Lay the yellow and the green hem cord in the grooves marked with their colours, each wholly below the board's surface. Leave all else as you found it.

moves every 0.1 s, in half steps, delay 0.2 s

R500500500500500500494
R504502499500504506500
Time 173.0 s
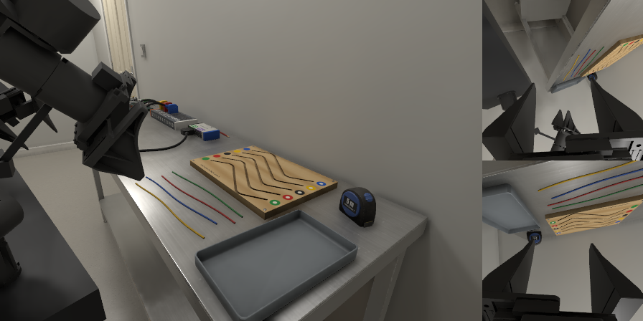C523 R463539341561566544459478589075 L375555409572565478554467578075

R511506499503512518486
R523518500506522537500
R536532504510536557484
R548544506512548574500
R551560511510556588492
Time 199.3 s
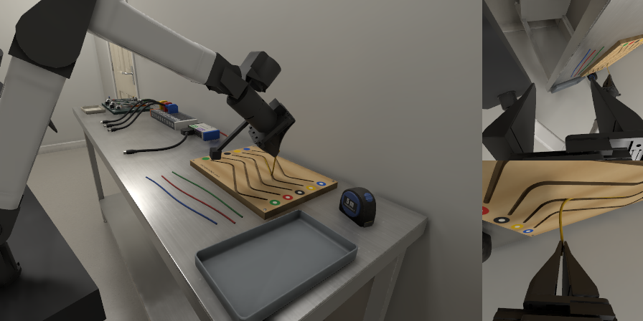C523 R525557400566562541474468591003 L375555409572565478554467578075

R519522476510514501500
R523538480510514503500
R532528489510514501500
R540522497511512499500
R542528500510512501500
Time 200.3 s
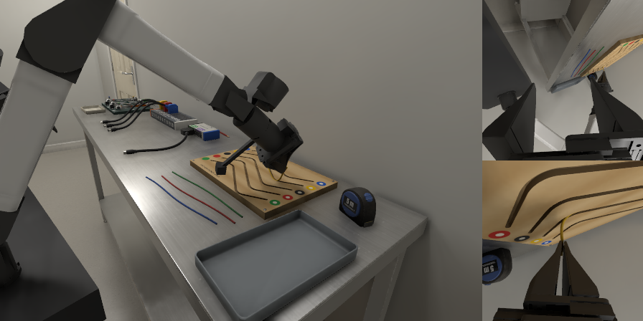C523 R531567395569562537485462591003 L375555409572565478554467578075

R539514503
R537514502506506495500
hold
hold
hold
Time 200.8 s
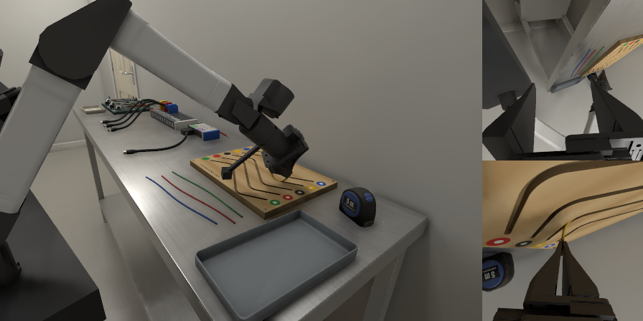C523 R534569395569562537486461591003 L375555409572565478554467578075

hold
R524498503506504495507
R521502500505504497500
R518510495501506502500
R518516489498506506500
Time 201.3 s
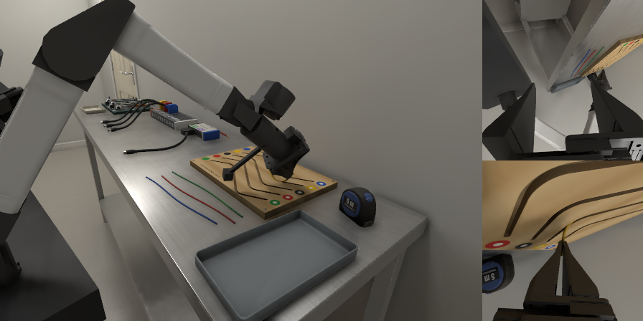C523 R534569395570561537486461591010 L375555409572565478554467578075

R523518484498508508500
R528518481
R531514478498510508500
R534502477
R531454480502508501500
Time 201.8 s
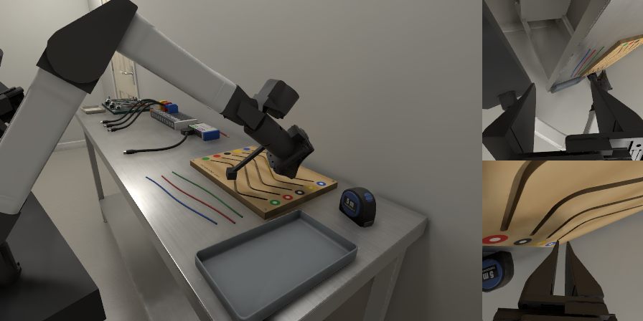C523 R537569394571561536487461591010 L375555409572565478554467578075

R526406481505508497503
R506394479508508502500
R480398469510508515509
R444422450514516539500
R412450431516526565509
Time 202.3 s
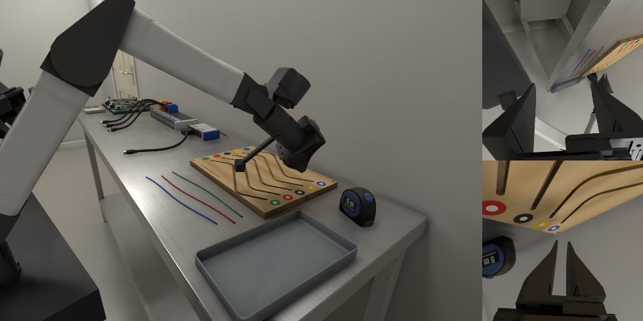C523 R541561392571561534491460591021 L375555409572565478554467578075

R389496416519538593500
R370538408517548613500
R355550404518558624500
R351548405519566628500
R352542409519572628500
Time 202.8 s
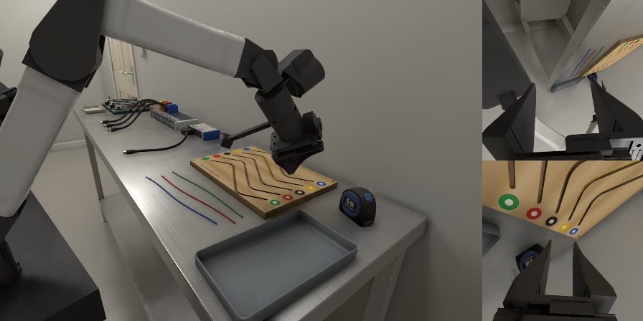C523 R528558378547583528526456586030 L375555409572565478554467578075

R359536417516576623500
R378536440514570610500
R402538465512562595500
R431538493509546576500
R454540507508534559500
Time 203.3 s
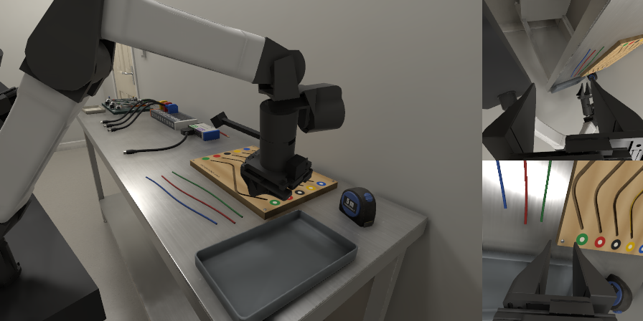C523 R509565362501597526576483562030 L375555409572565478554467578075

R471530513507524542500
hold
hold
hold
R499512516503504503500
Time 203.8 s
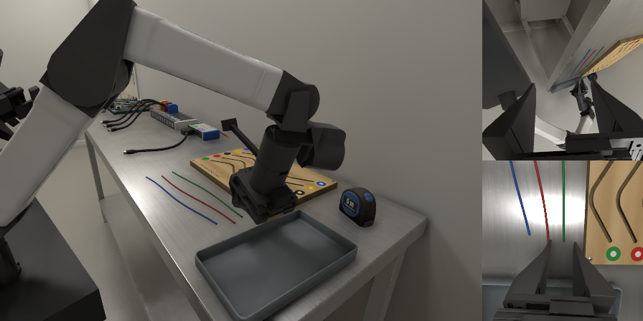C523 R502571362482594529586500551030 L375555409572565478554467578075

R495526524504500499496
R491548531504500501500
R489566530503500503500
R491564531
R498558527
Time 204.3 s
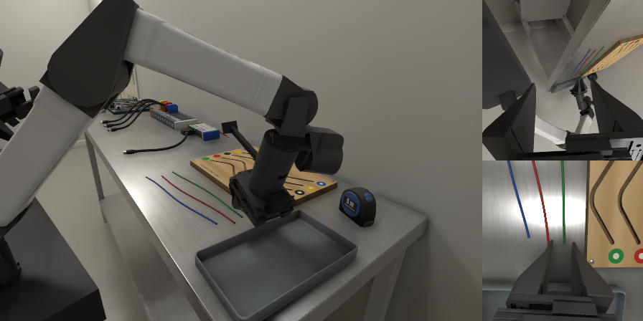C523 R501574364481594529586502552026 L375555409572565478554467578075

R501556519
R500554513
R499546512
hold
hold
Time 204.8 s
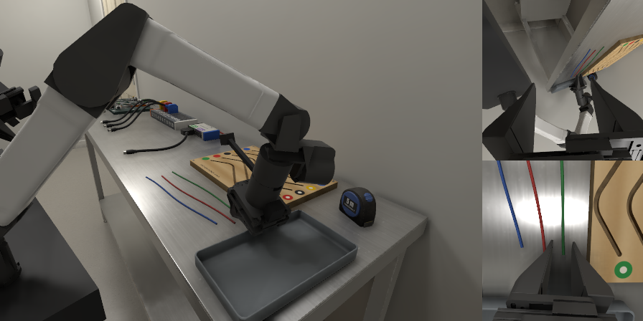C523 R501580366482594529585500552026 L375555409572565478554467578075

R497532512503502505480
hold
hold
hold
hold
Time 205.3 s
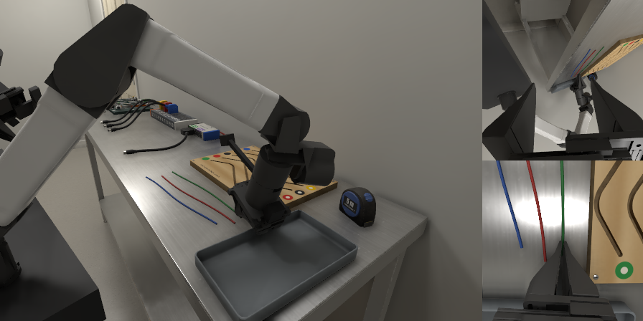C523 R501580366483594529585500552003 L375555409572565478554467578075

hold
R503500511503502497500
R507472510505500489500
R507448506503496484500
R504426501500490479500
R499398502499484475500
R493374504498480470500
R483356510497474466500
R477344516499470462500
R468334524500466456500
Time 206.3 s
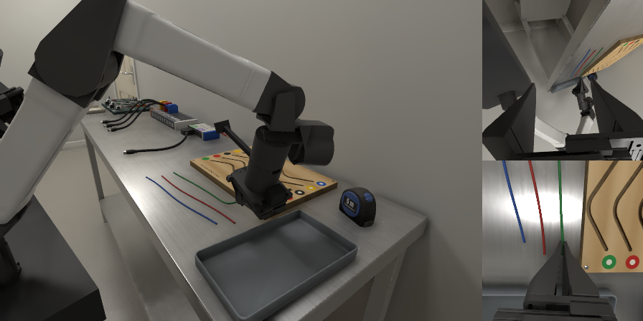C523 R501568366490595530582491556003 L375555409572565478554467578075

R459332528499464452500
R451334532500460450500
R445340532500458450500
R442344533498456449500
R440350535498454449500
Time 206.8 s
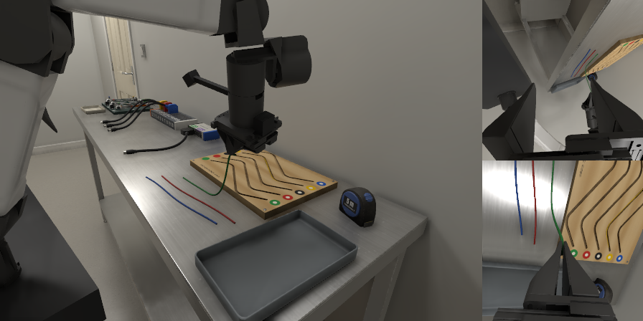C523 R496541373510594532564469570003 L375555409572565478554467578075

R436356533499454448500
R436364533499454446500
R439380530497454447500
R445396532496454449500
R447416532493454454500
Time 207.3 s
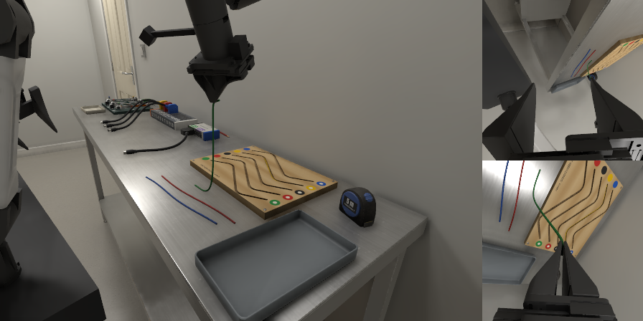C523 R486518382527588540532453582003 L375555409572565478554467578075

R447434532491454458500
R450438535491454458500
R455438539493454454500
R459450540491454458500
R459466542488454463500
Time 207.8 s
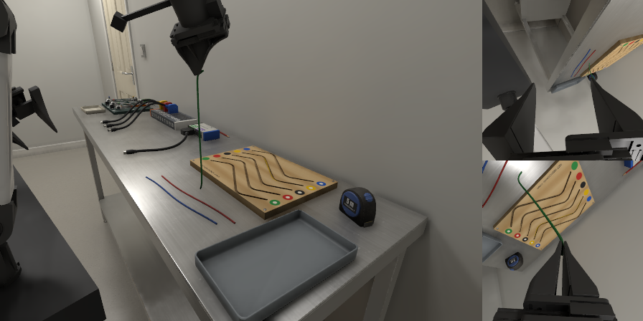C523 R478507392534581547498451587003 L375555409572565478554467578075

R466470546490456464500
R475466551493458460500
R486468556495460459500
R496478563495464459500
R507498569495466461500
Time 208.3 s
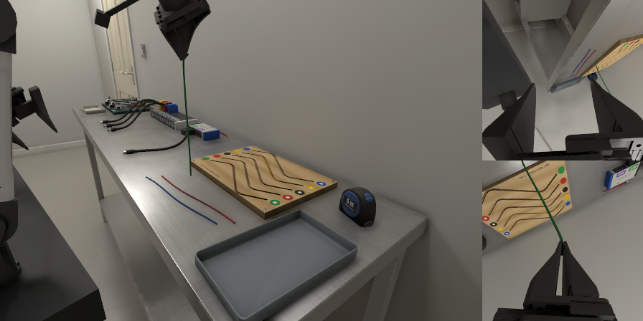C523 R469500401536575555466456583003 L375555409572565478554467578075

R516514575494468463500
R529518579497472462500
R540516585501476461500
R551506590506480458500
R560492595510484457500
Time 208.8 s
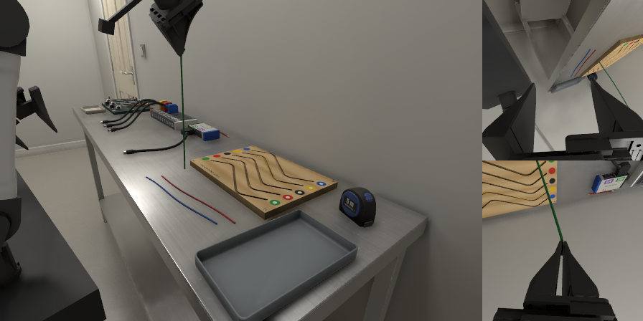C523 R468500412539569561443466575003 L375555409572565478554467578075

R562486593512486458500
R562490589511488462500
R556500579508490465500
R548506570505492468500
R540506557504494472500
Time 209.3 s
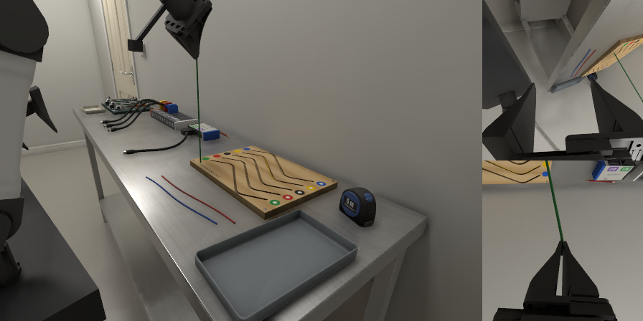C523 R476501425544560567432474568003 L375555409572565478554467578075

R532508547503494476500
R526506533
R519504520
R514504517
hold
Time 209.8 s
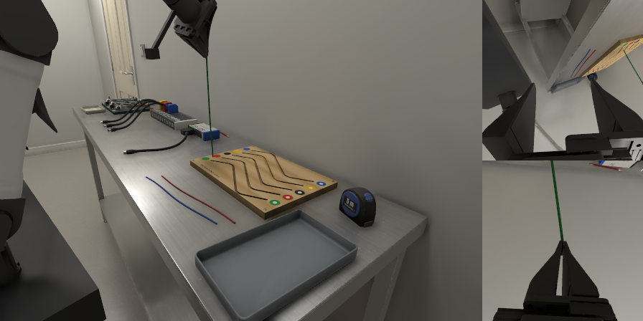C523 R479500430548553570427480565003 L375555409572565478554467578075

hold
hold
hold
hold
hold
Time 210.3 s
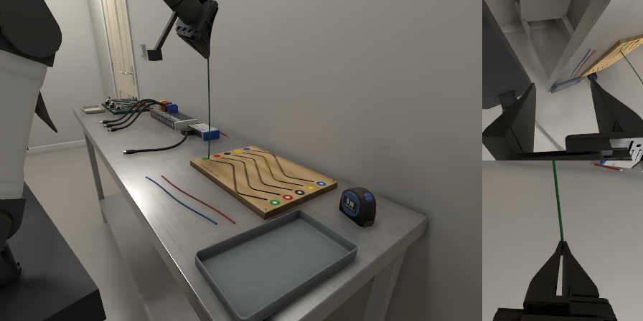C523 R480500431548553570427480565003 L375555409572565478554467578075

hold
hold
hold
hold
hold
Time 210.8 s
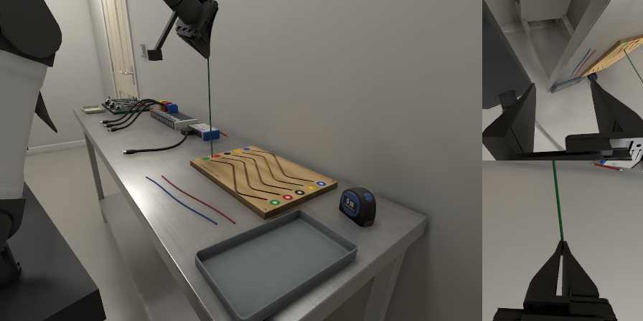C523 R480500431548553570427480565003 L375555409572565478554467578075

hold
hold
hold
hold
hold
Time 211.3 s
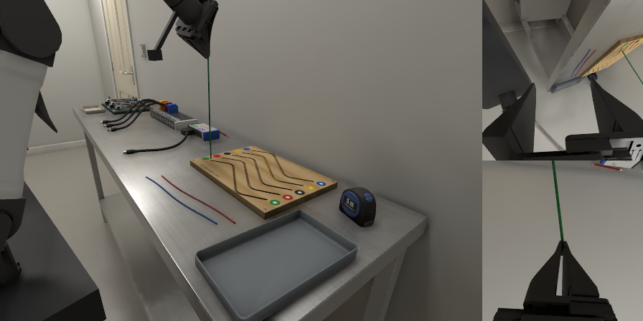C523 R480500431548553570427480565003 L375555409572565478554467578075

hold
hold
hold
hold
hold
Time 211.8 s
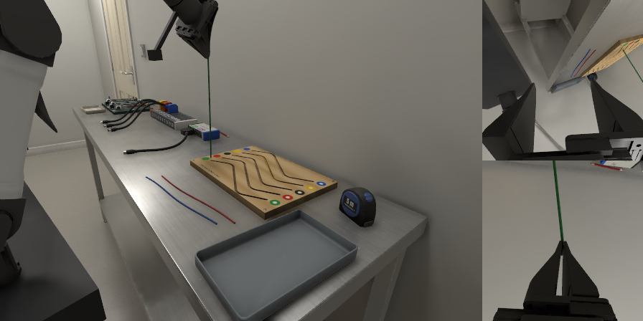C523 R480500431548553570427480565003 L375555409572565478554467578075

hold
hold
hold
hold
hold
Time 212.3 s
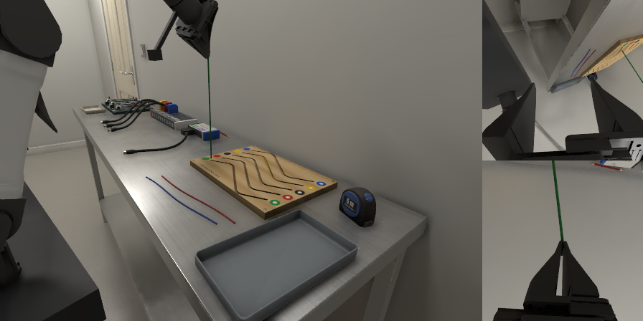C523 R480500431548553570427480565003 L375555409572565478554467578075

hold
hold
hold
hold
hold
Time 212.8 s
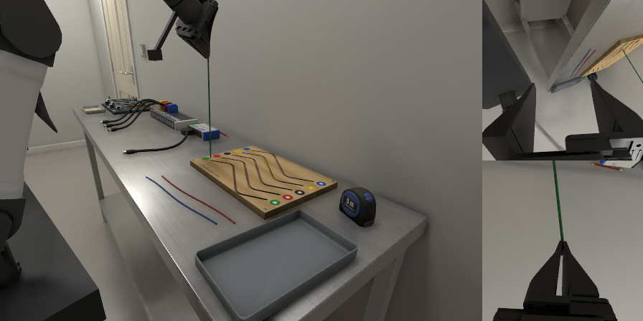C523 R480500431548553570427480565003 L375555409572565478554467578075

hold
hold
hold
hold
hold
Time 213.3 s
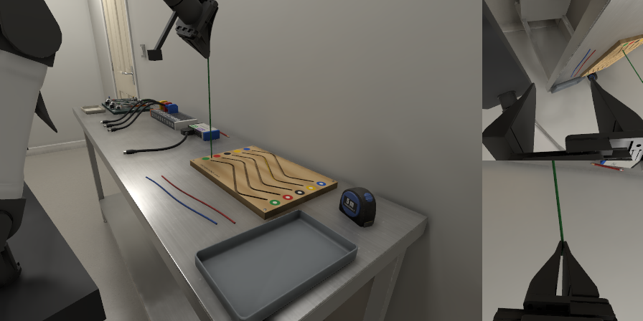C523 R480500431548553570427480565003 L375555409572565478554467578075

hold
hold
hold
hold
hold
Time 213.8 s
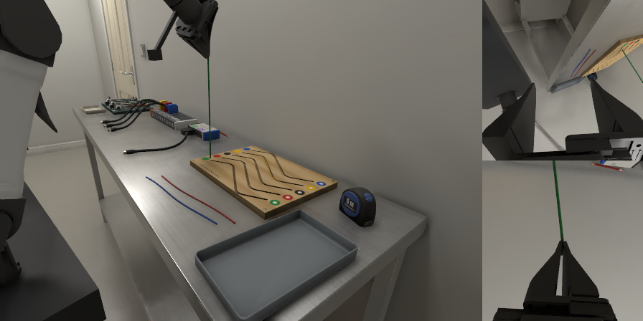C523 R480500431548553570427480565003 L375555409572565478554467578075

hold
hold
hold
hold
hold
hold
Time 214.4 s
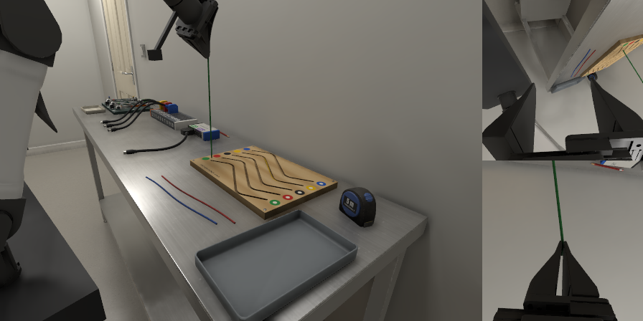C523 R480500431548553570427480565003 L375555409572565478554467578075

hold
hold
hold
hold
hold
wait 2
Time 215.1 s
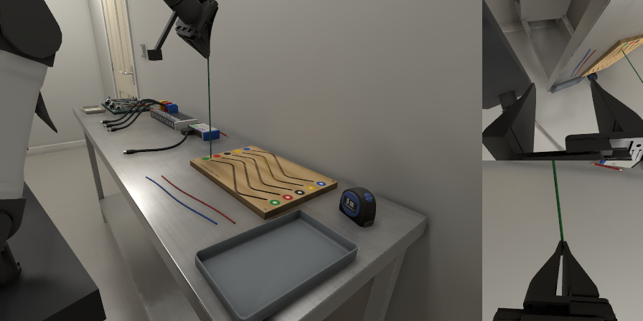C523 R480500431548553570427480565003 L375555409572565478554467578075

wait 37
R509498511500502494500
R511494514502502492500
R513490514
R512488516505500491500
R511486518
R511488518505500491500
R511488518
R513488518505500491500
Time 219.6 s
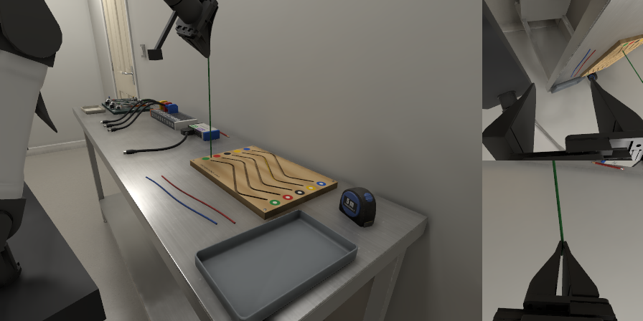C523 R480500431548552570427480565003 L375555409572565478554467578075

hold
R511492518
R509504513502500494500
R508518509497500497500
R515538504492502500500
R523554500489504503500
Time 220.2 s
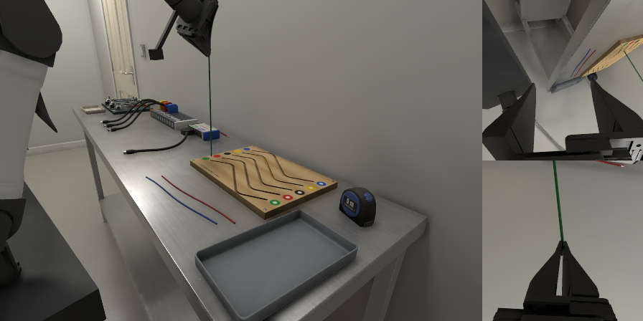C523 R480499432549550571426480565003 L375555409572565478554467578075

R532548497489506501500
R537536494492508500500
R543532488492510500500
R549534483491510502500
R553540482492512500500
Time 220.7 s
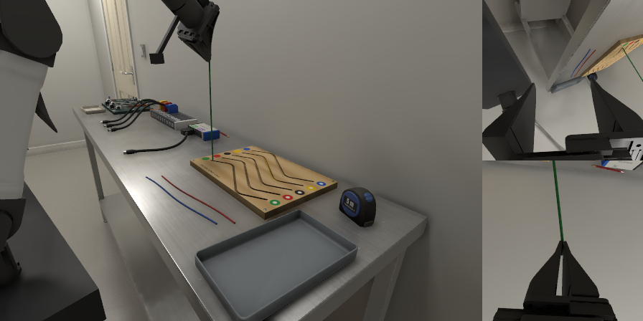C523 R482503431549553569428481566003 L375555409572565478554467578075

R553540484494512498500
R544524484499510496500
R537506480502508492500
R533488480505508491500
R530474482508508488500
